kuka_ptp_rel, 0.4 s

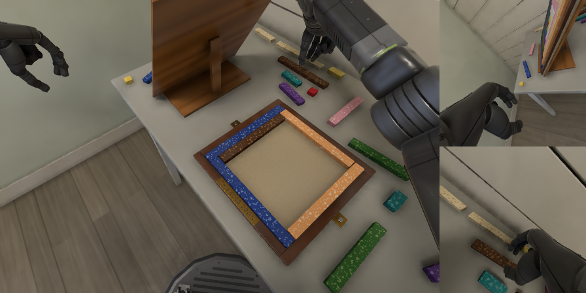R joints 93 8 -65 39 35 -88 69, 738 -183 852, -5 5 -100, 72 -70 -7, 30, tips 15 25 124, 23 70 125, 6 69 125, -10 40 66, -21 39 59. L joints 66 81 -31 110 83 -79 16, 479 406 954, 1 0 -100, -98 17 -1, 34, tips 15 -22 125, 24 -72 126, 6 -72 126, -10 -40 66, -21 -38 59. Torso joints 173. Base. Head 6 47. Camera 159 11 1240, 54 7 -84, 10 -99 -2

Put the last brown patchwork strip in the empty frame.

R: PTP_REL {A1 -2.53, A2 -0.01, A3 -0.12, A4 -0.10, A5 -1.13, A6 2.13, A7 1.04}
R: GRIP(30.6)
R: SET_thumb({thumb_x 0.0, thumb_y -1.9, thumb_z 0.5})
R: SET_ring({ring_x 0.1, ring_y -0.1, ring_z 0.2})
R: SET_little({little_x -0.2, little_y 0.0, little_z 1.2})
L: PTP_REL {A1 -0.03, A2 0.07, A3 0.01, A4 0.03, A5 0.05, A6 0.06, A7 -0.01}
